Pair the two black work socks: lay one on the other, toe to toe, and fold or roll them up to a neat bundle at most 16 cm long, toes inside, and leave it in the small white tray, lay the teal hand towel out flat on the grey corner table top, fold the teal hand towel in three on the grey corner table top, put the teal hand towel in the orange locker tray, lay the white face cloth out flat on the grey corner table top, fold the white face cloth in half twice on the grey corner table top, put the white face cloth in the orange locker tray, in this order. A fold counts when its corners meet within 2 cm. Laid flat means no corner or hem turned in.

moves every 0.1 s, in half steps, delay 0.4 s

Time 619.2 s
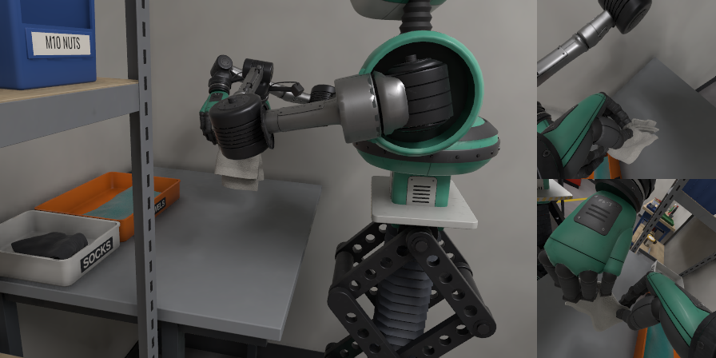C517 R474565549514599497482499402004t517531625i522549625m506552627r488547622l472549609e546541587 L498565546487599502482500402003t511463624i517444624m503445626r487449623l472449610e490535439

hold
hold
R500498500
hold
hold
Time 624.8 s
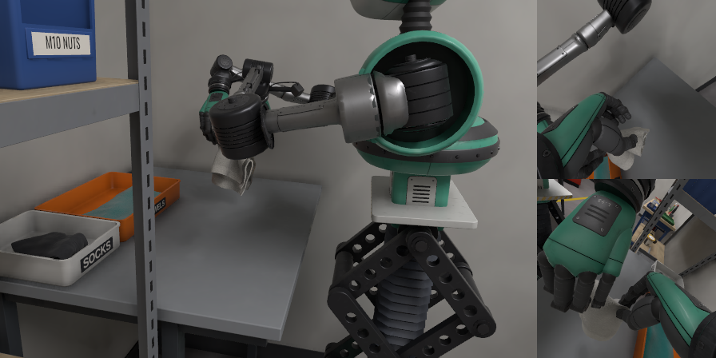C517 R474565549514599498482500402004t517531625i522549625m506552627r488547622l472549609e546541587 L498565546487599502482500402031t515476624i521430626m504430625r488429622l472428609e490535439

L483508475526530505500e505528442
L481508475526532503500r500499500
L481508475526532503500
L481508475526530503500
L481510477524528503500
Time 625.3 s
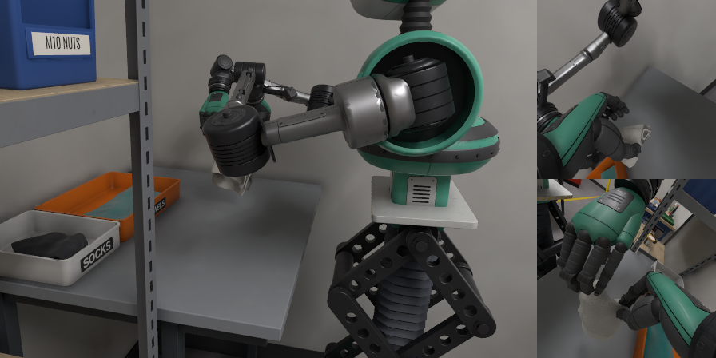C517 R474565549514599498482500402004t517531625i522549625m506552627r488547622l472549609e546541587 L496563538486597522463515408061t515492624i521415626m504415625r488414621l472412609e489541425

L487506485514520503500
L494502494506508502500
hold
hold
hold
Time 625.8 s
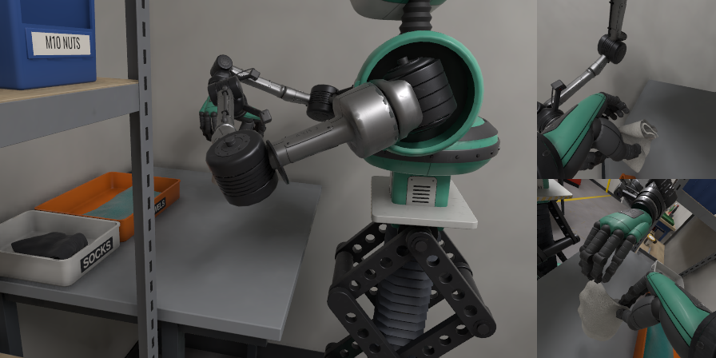C517 R474565549514599498482500402004t517531625i522549625m506552627r488547622l472549609e546541587 L491564533491590544442531425062t515492624i521415626m504415625r488414621l472413609e493548415

hold
L500514508t500497500i500502500m500503500r500503500l500502500
L499528516t500495500i500501500m500501500r500504500l500504500
L499536518t501483498i500508499m500504499
L497536518t500499500i500500499m500501500
L497536518500500500500t500489499i500507500m500505500
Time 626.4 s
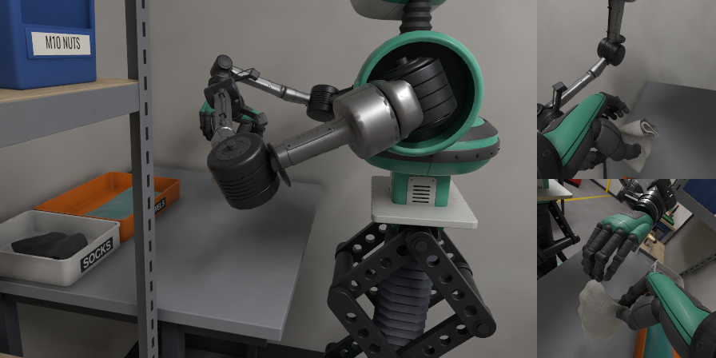C517 R474565549514599498482500402004t517531625i522549625m506552627r488547622l472549609e546541587 L491564533491589544441531425062t515492624i521415626m504415625r488414621l472413609e493549415

L497536518t499506501i500498501m500500501
L497536518i500499500
L499532518m500498500
L499520512
L500508504500500500500
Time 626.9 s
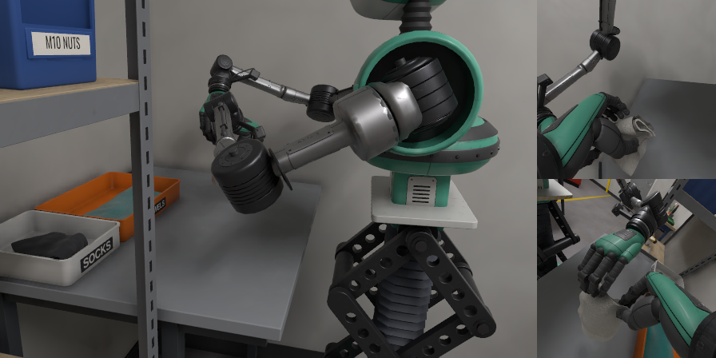C517 R474565549514599498482500402004t517531625i522549625m506552627r488547622l472549609e546541587 L490573538491589544441531425044t515480624i521422625m504420625r488418621l472417609e494552419

hold
hold
hold
hold
Lt500499500i500501500m500501500
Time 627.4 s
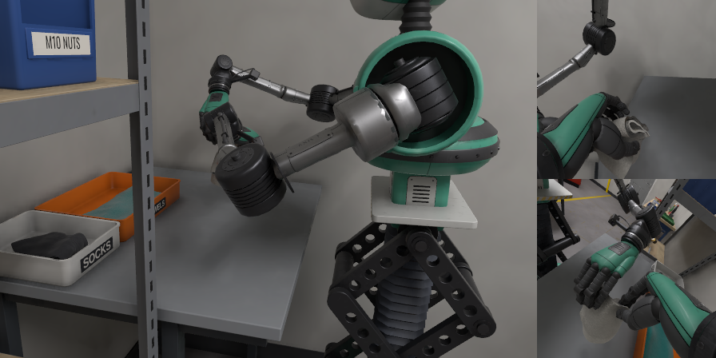C517 R474565549513599498482500402004t517531625i522549625m506552627r488547622l472549609e546541587 L490579541491589544441531425053t515487625i521419625m504418625r488418621l472417609e496554422

Lt500494500i500505500m500505500r500505500l500504500
hold
Li500505500m500505500r500505500l500504500
Lt500496500i500504500m500505500r500505500l500504500
Lt500496500i500504500m500505500r500505500l500504500
Lt500496500i500504500m500505500r500505500l500504500
Lt500495500i500504500m500505500r500505500l500504500
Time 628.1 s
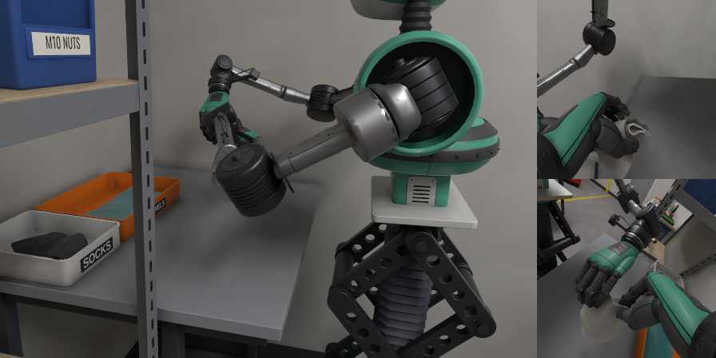C517 R474565549513599498482500402004t517531625i522549625m506552627r488547622l472549609e546541587 L490579541491589544441531425045t515483625i521423625m504422625r488422621l472420609e496554422

Lt500495500i500504500m500505500r500505500l500504500
Lt500495500i500504500m500505500r500505500l500504500
Lt500495500i500504501m500505500r500505500l500505500
Lt500495500i500504501m500505500r500505500l500505500
Lt500495500i500505500m500505500r500505500l500505500
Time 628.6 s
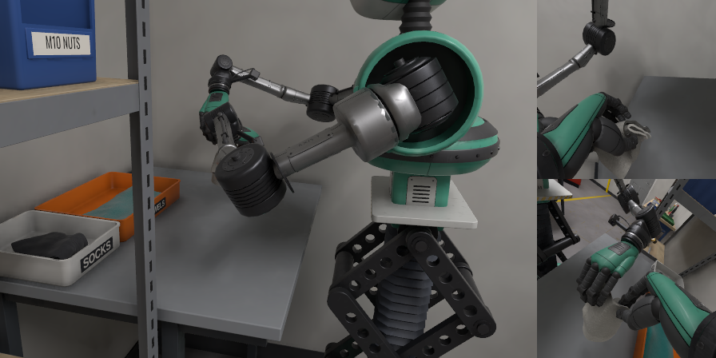C517 R474565549513599498482500402004t517531625i522549625m506552627r488547622l472549609e546541587 L490579541491589544441531425032t515477625i521429625m504430625r488429621l472425609e496554422

Lt500495500i500508500m500506500r500505500l500505500
Lt500494500i500507500m500506500r500505500l500506500
Lt500494499i500507499m500506499r500505500l500506500
Lt500493499i500508499m500506499r500505500l500506500
Li500508499m500506499r500505500l500507499
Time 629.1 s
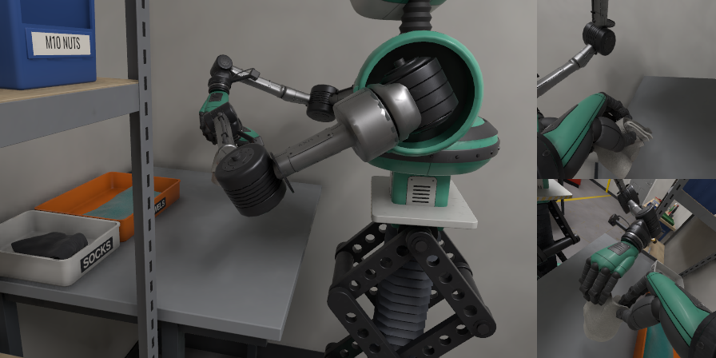C517 R474565549513599498482500402004t517531625i522550625m506552627r488547622l472549609e546541587 L490579541491589544441531425017t515469625i521436626m504438626r488437622l473431610e496554422

Lt500497499i500508499m500506499r500505500l499507499
Li500509498m500507499r500506500l499506500
Li500503499m500507499r500506500l499506500
Lm500507499r500506499l500506500
Lt500486497i499506498m501502498r500504499l500508499
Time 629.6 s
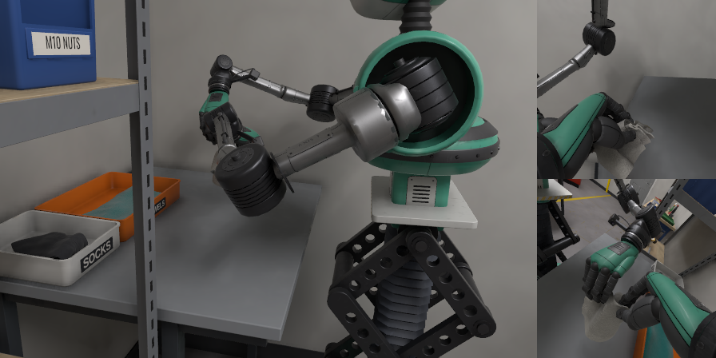C517 R474565549513599498482500402004t517531625i522550625m506552627r488547622l472549609e546541587 L490579541491589544441531425008t515468626i521445627m504445626r488445622l473440609e496554422

Lt501481495i499510497m501503497
Lt501477493i499512496m501504497
Lm500506497l499502499
Li498511496
hold
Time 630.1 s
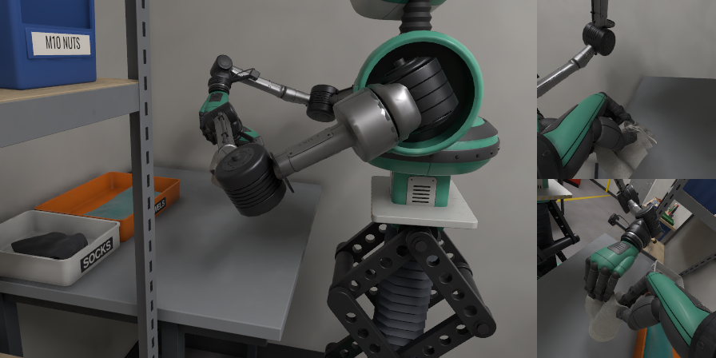C517 R474565549513599498482500402004t517532625i522550626m506552627r488547622l472549609e546541587 L490579541491589544441531425008t515471626i522447626m504449627r487452622l473447610e495554422

hold
Ll499501500
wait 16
R505504512514500497500 L511486515498488492500
R507508522528500493500 L523472533499474486500
R509510526536498492500 L530466545499468484500
R511514527536498492500 L530470547499468484500
R510520535530500493500 L528480551499468484500
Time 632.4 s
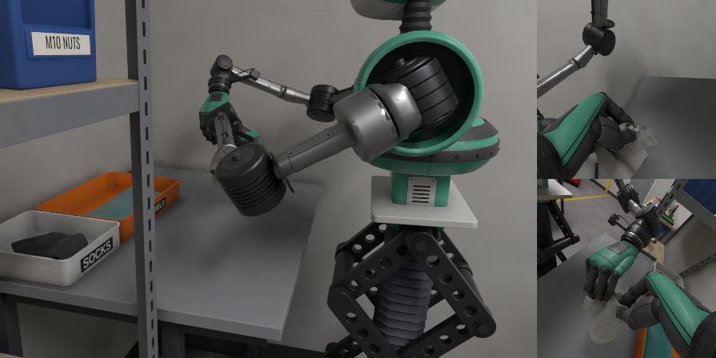C517 R474565549513599498482500402004t517532625i522550626m506552627r488547622l472549609e546541587 L490579541491589544441531426006t515469626i521449626m503448626r487452622l473449609e495554422

R512526543522500495500t503541480 L526492553499470484500
R512530547518500495500 L523502557499472484500
R510530545516500497500 L521508555501474486500
R507518528512500499500 L514506535500482492500
L507502512
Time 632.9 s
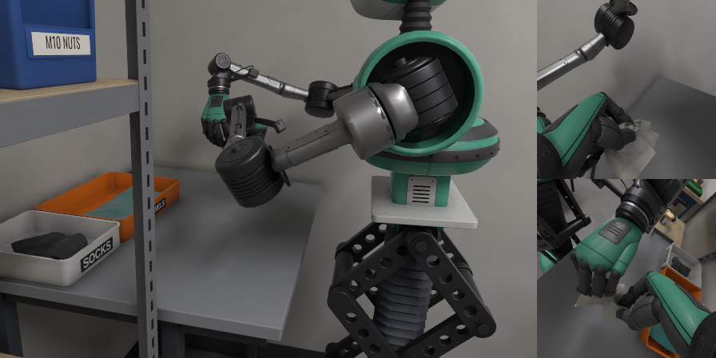C517 R476569556519595524483527405004t517531625i522549625m506551627r488547622l472549609e544538587 L497573551493591540465535413006t514469626i521449626m503448626r487452622l473450609e495553429

hold
R498500498
hold
hold
hold
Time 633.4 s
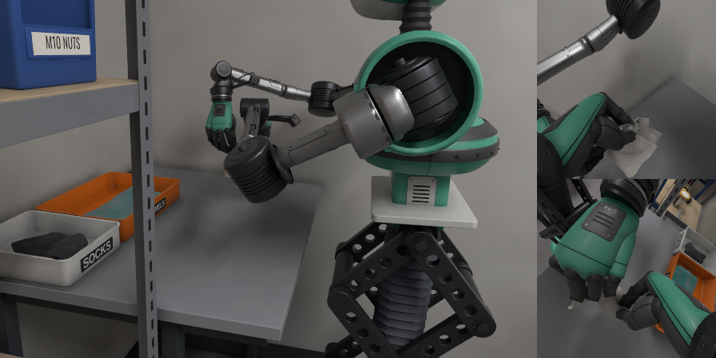C517 R478574565522592534484538409004t517531625i522549625m506551627r488547622l472549609e547538589 L501574561495592538484537409006t513469626i521449626m503448626r487450623l472450609e498554438

hold
hold
hold
hold
hold
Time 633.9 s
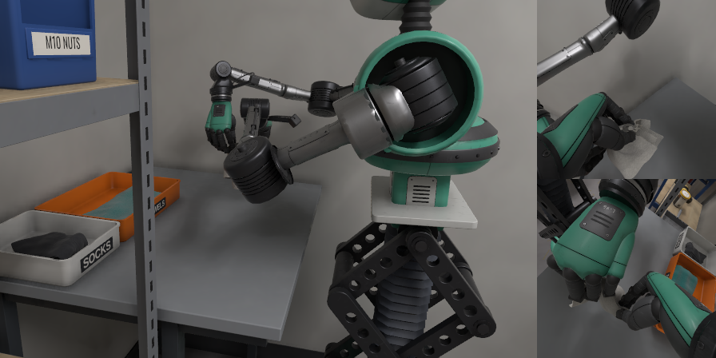C517 R478574565522592534484538409004t517531625i522549625m506551627r488547622l472549609e546538589 L501574561495592539484537409006t513469626i521449626m503448626r487450623l472450609e498554438

hold
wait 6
R497522488 L499522486
R493544474e496512492 L495544472e501514468
R490552453e491516486 L490552453
R487544443 L487544441
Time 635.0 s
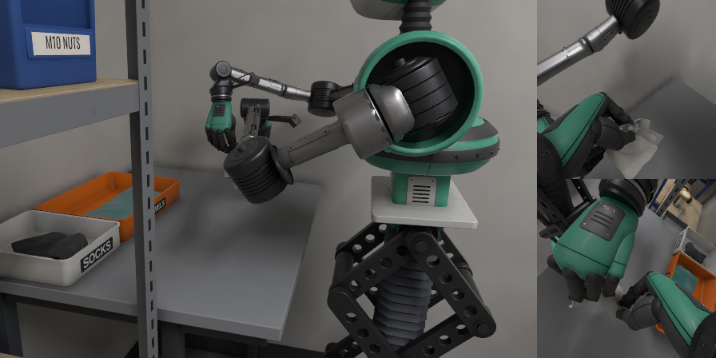C517 R478574565522591534484538409004t517531625i522549625m506551627r488547622l472549609e546538589 L501574561495592539484537409006t513469626i521449626m503448626r487450623l472450609e498554438

R485538435 L487538433
R485534433 L487534431
R485534431 L485532429
R485534429 L485534429
R483534427 L483536425
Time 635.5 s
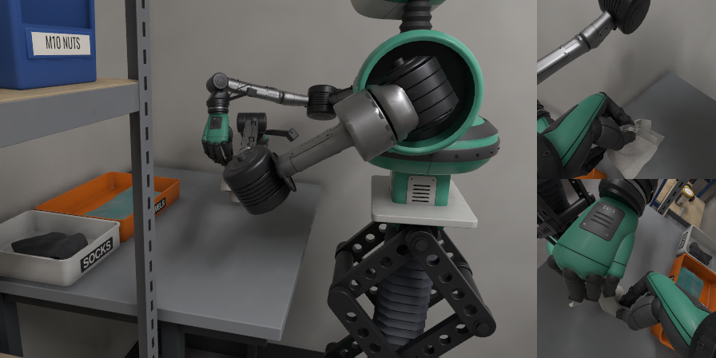C517 R476583557522591534484538409004t517531625i522549625m506551627r488547622l472549609e544541586 L499583553495592539484538409006t513469626i521449626m503448626r487450623l472450609e498557429

R483536425 L483536425
R483536425 L484536423
R483538425 L485536425498500500500
R483538427 L483538425
R483540429 L485540427
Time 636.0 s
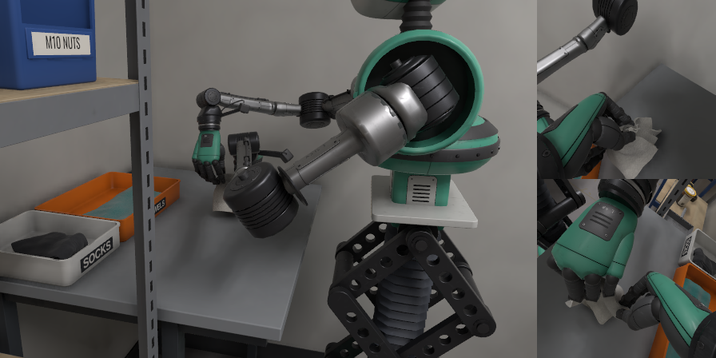C517 R472592539522591534484538409004t517531625i522549625m506551627r488547622l472549609e538546578 L495592536495592539484538409006t513469626i521449626m503448626r487450623l472450609e500560411

R487540433 L485540431
R487538439e480508461 L487538439
R488534447 L488534447
R488530453 L490532451
R490522455 L490522453500500500500e513490469
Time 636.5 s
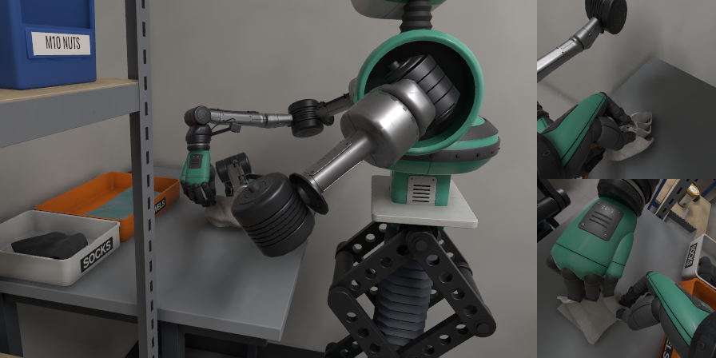C517 R468601520522591534484538409004t517531625i522549625m506551627r488547622l472549609e530551566 L491601517495592538484537409006t513469626i521449626m503448626r487450623l472450609e505559395

R492514458 L492516456e513488471
R492506458 L490508455
R492502460 L492504458
R493502474 L493502472
hold
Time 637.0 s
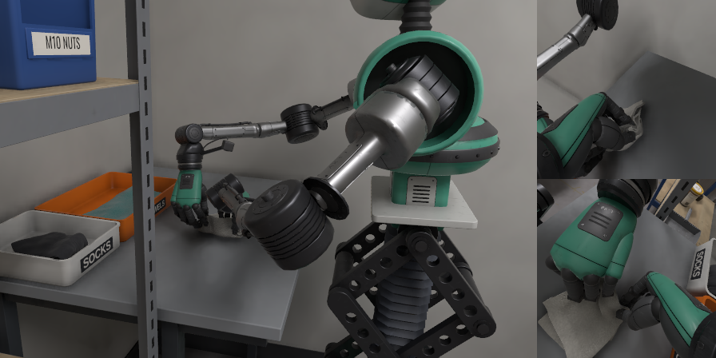C517 R464610507522591534484538409004t517531625i522549625m506551627r488547622l472549609e526553555 L488610503495592539484537409006t513470626i521449626m503448626r487450623l472450609e510558385

hold
hold
R500500500t503540481i497479489 L500498500500500500500r501503499
R500498498t501530488i498489495m499495496r499506501l498506501 L500498496t503486496i500502499m501499499r500496500l499494501
R500498496t499507497i500509500m498510498r499516501l498516502 Lt502500499i500488501m500488500r499482501l498484501
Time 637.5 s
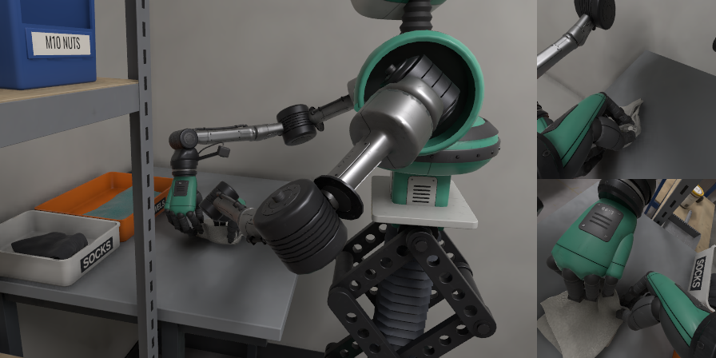C517 R463611499522591534484538409004t517531625i522549625m506551627r488547622l472549609e523552549 L486611495495592539484538409006t513470626i521449626m503448626r487450623l472450609e513556380

Rt498490500i500521501m498524501r500524500l500521501 L500498496t502510499i500480501m500480500r500480500l500478500
R498498498t498485500i499523499m499519499r500518500l502520499 Lt502512499i500479498m500484499r501482498
R498498496t498485500i499520498m500514499r501508499 L498498498t500511499i500485498m501489499l501491499
Rt500494500i500508500m500504499r501505499l501506499 L498498498t500504500i500494499m500496500l501494499
R500498496t500499500i500501501m501500500 L498498496
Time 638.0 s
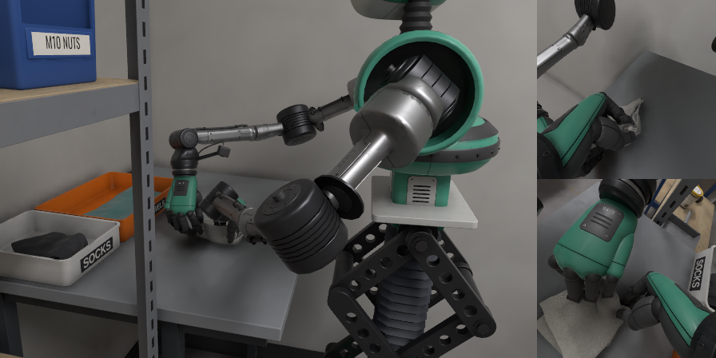C517 R463611499522592534483538409007t517532625i521552626m505555626r487554623l470556610e523552549 L486611495495592539484537409010t514469625i521446627m504443626r486443624l471443610e513556379

R500498496t500501500i500497501m500498500 L500496496l500498500
R500494496i500498500m500499500 L500496496
R500484498t500501500 L500486496
R498470498 L498472496
R498452500 L498454492
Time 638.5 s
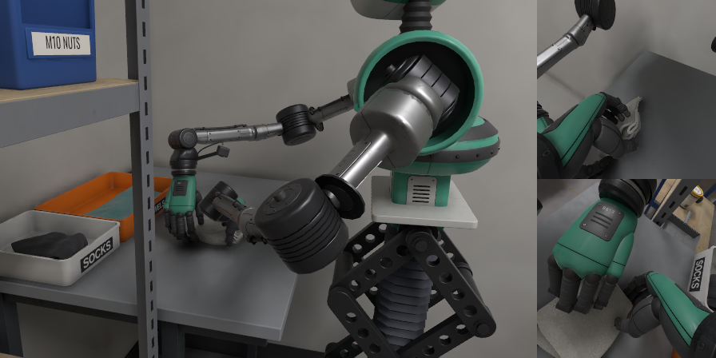C517 R462610498522592534484538409042t515518624i521576626m504575625r488574622l472576609e523552548 L485611494495592539484537409041t515481625i521425625m504425626r487425622l473423609e513555379

R502440508498500500500 L499446488498500500500
R516446539490504506500 L503454484492498500500
R533462574481510513500 L501468482486496497500
R547480600475514519500 L503480484482494497500
R553490613471514519500e610520627 L503486484480492497500e486472495
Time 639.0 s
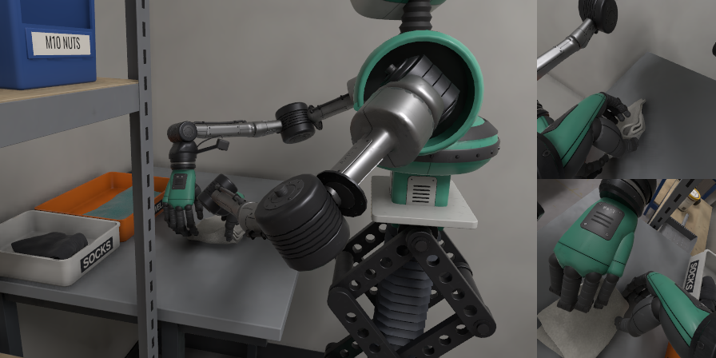C517 R462603498522592534484537409040t515519624i521574626m504574625r488575622l472577609e522550550 L485604492495592539484537409041t515481625i521425625m504425626r487425622l472423609e513551376

R555496615469514519500e625508616 L505492482478492497500
R555498615471516519500 L503492478478492495500
R557496613471516519500 L503492478478492495500
R553498607473514519500 L503494478480492497500
R535498570483508511500 L503496488488496497500
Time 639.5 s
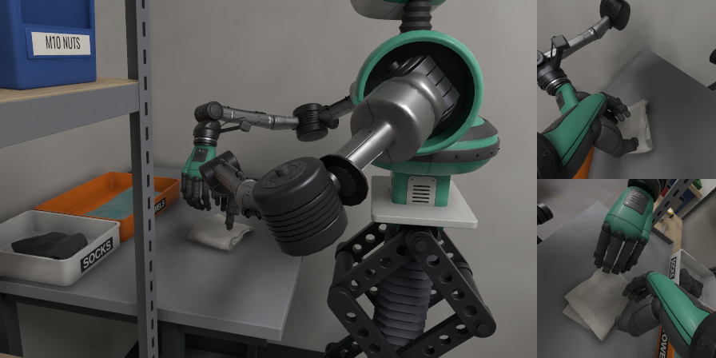C517 R471596517511598514472517406040t515519624i521574626m504574625r488575622l472577609e544554578 L486598488495597526489525404041t515481625i521425625m504425626r487425622l472423609e510544374

R513500531494504504500 L502498496
R500502502
L498500498500500500500
hold
R500500502498500502500
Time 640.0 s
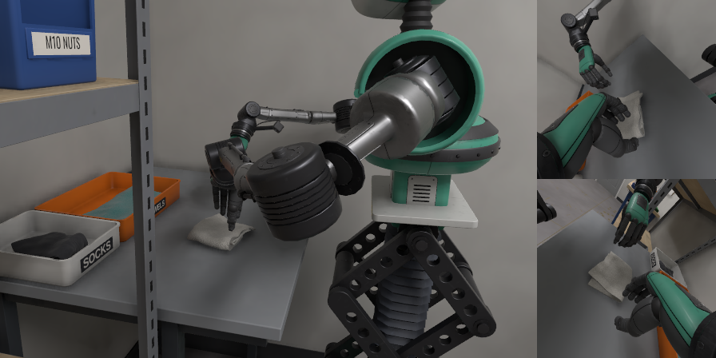C517 R483595539497600494461493408040t515519624i521574626m504574625r488575622l472577609e569550592 L487596483497599511495511401041t515481625i521425625m504425626r487425622l472423609e509542374

R494506504484498505500
R488514503471496511500
R486520501465496512500
R484520501463498514500
R486520499463498514500
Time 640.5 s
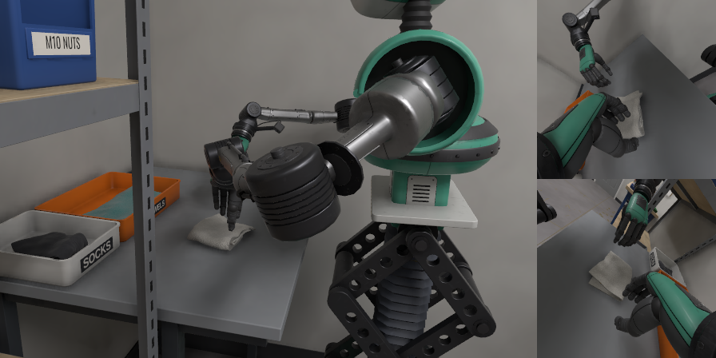C517 R482595539496600493461492408040t515519624i521574626m504574625r488575622l472577609e569551592 L486596482497599511495511401041t515481625i521425625m504425626r487425622l472423609e509542374

R488522495463496514500
R492526490463496514500
R495530484463496514500
R497532480463496514500
R497530480465496512500
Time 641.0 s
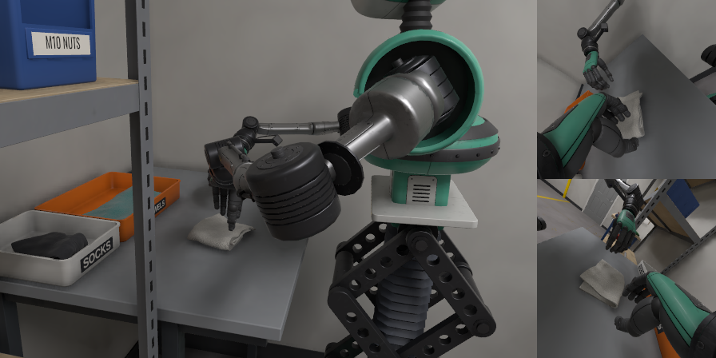C517 R478599538485591462467460415040t515519624i521574626m504574625r488575622l472577609e571560587 L486596482497599511495511401041t515481625i521425625m504425626r487425622l472423609e509542374

R499520486478498507500
hold
R500500500
R502500500500500500500
hold
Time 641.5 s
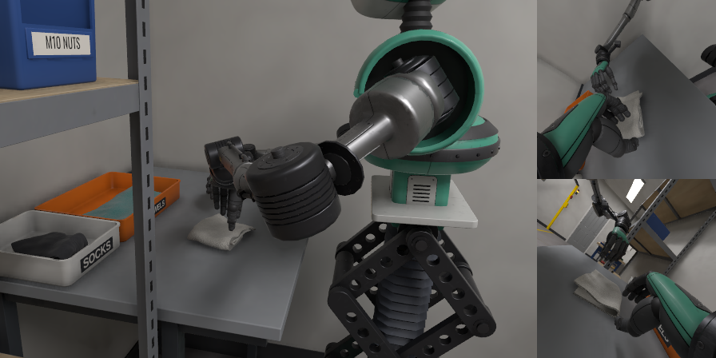C517 R476605534478575437476433430040t515519624i521574626m504574625r488575622l472577609e570569578 L486596482497599511495511401041t515481625i521425625m504425626r487425622l472423609e509542374

R500500500
R498500498
R496504490496500502500e494502498
R495510482492500504500
R493510476490500504500
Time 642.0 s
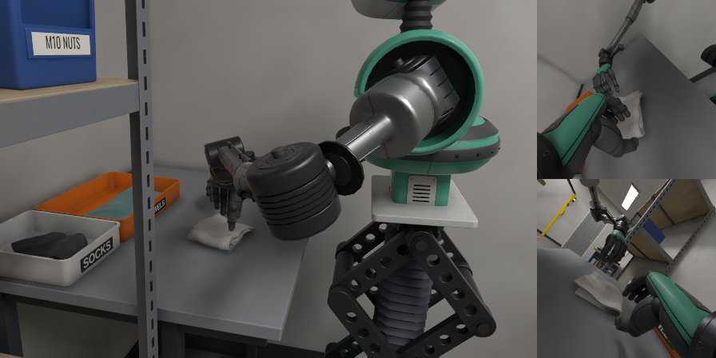C517 R476606533477572434477430432040t515519624i521574626m504574625r488575622l472577609e569570577 L486596482497599511495511401041t515481625i521425625m504425626r487425622l472423609e509542374

R493508476492498502500
R493504478
R495500478
R497498478
R499498478
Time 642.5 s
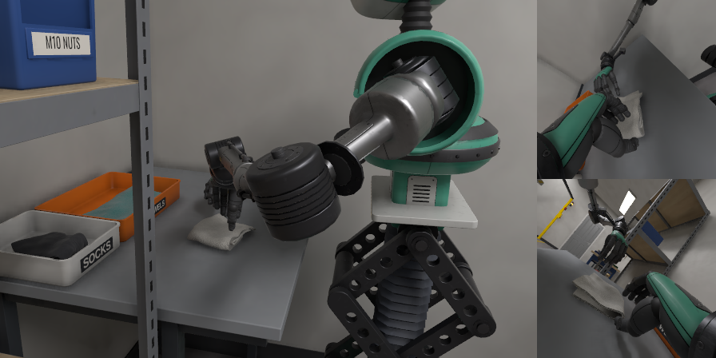C517 R475608529476567430478426436040t515519624i521574626m504574625r488575622l472577609e567572574 L486596483497599511495511401041t515481625i521425625m504425626r487425622l472423609e509542374

R497496480
R497496482
R499496488
hold
hold
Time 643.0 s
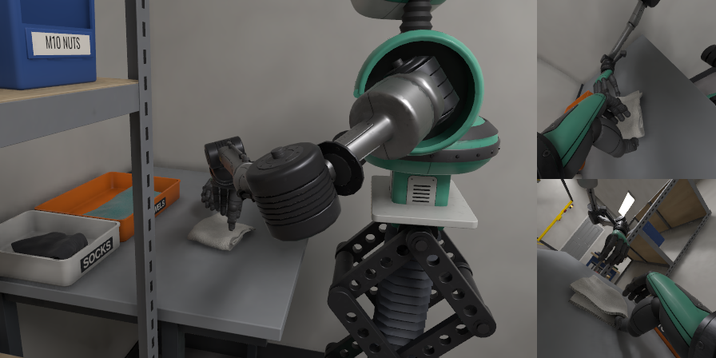C517 R474608524476567430478426437040t515519624i521574626m504574625r488575622l472577609e567573572 L486596482497599511495511401041t515481625i521425625m504425626r487425622l472423609e509542374

hold
R510498492
R521496485
R529496483
R529494483
R527496483
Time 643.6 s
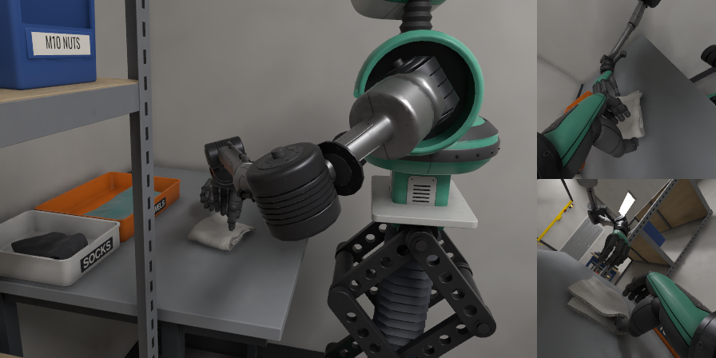C517 R474607521476567430478426437040t515519624i521574626m504574625r488575622l472577609e567574572 L486596483497599511495511401041t515481625i521425625m504425626r487425622l472423609e509542374

R527496483e528498509
R527498483500502502500e528498509
R529500483e528498507
R529498481
R529498483
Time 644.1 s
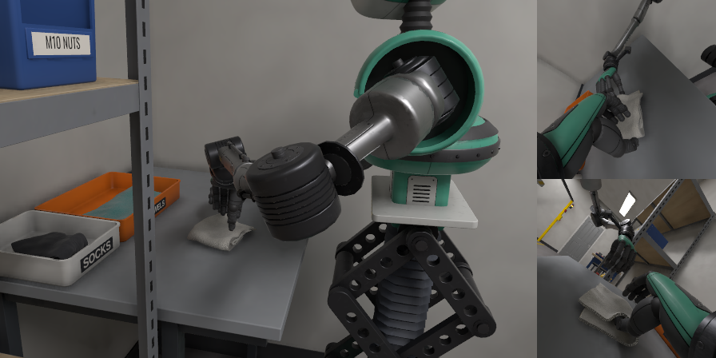C517 R481606517476567430478426437040t515519624i521574626m504574625r488575622l472577609e574574573 L486596482497599511495511401041t515481625i521425625m504425626r487425622l472423609e509542374

R529500483
R525500485
R517498489
hold
hold
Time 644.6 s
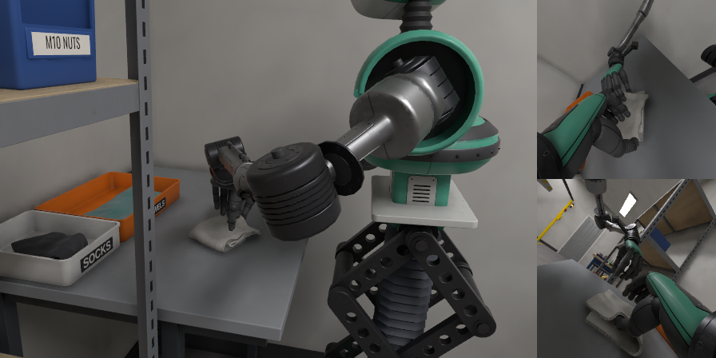C517 R488606512475567430478426437040t515519624i521574626m504574625r488575622l472577609e582574575 L486596482497599511495511401041t515481625i521425625m504425626r487425622l472423609e509542374

L500500500
hold
Rt500503500i500496500m500497500r500497500l500498500
Rt500505500i500494500m500495500r500495500l500496500
R500500502t500505500i500494500m500495500r500495500l500495500
R500500504t500504500i500494500m500495500r500495500l500495500
R502500504t500504500i500494500m500495500r500495500l500495500
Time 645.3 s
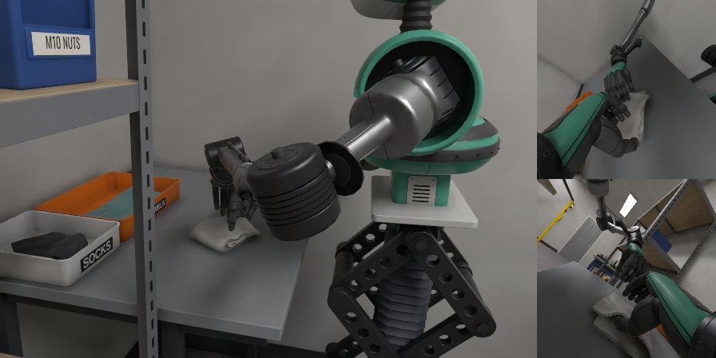C517 R490606511475567430478426437039t515520624i521573626m504574625r488574622l472576609e583574575 L486597482497599511495511401041t515481625i521425625m504425626r487425622l472423609e509542374

Rt500504500i500494500m500495500r500495500l500495500
R502500502t500505500i500494500m500495500r500495500l500495500
R502500504t500505500i500494500m500495500r500495500l500494500
Rt500505500i500494500m500495500r500495500l500494500
Rt500505500i500493500m500495500r500495500l500494500
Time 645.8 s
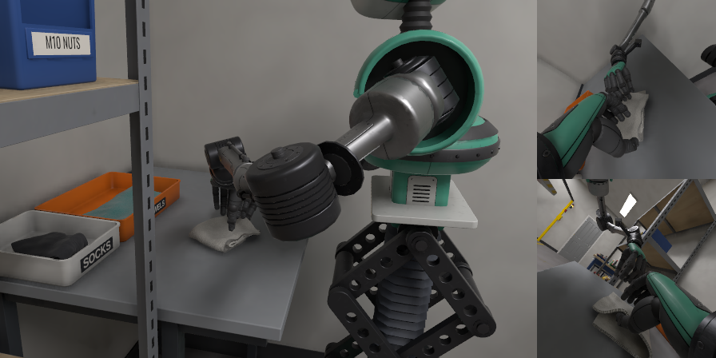C517 R490606512475567430478426437024t515526624i521564626m504566625r488566622l472569609e583574575 L486597482497599511495511401041t515481625i521425625m504425626r487425622l472423609e509542374

Rt500505500i500493500m500495500r500495500l500494500
Rt500505500i500493499m500495500r500495500l501494500
Rt500505500i500493498m500494500r500495500l501494500
Rt500506500m500494500r500495500l500494500
Rt500507499m500494499r500495500l500494500
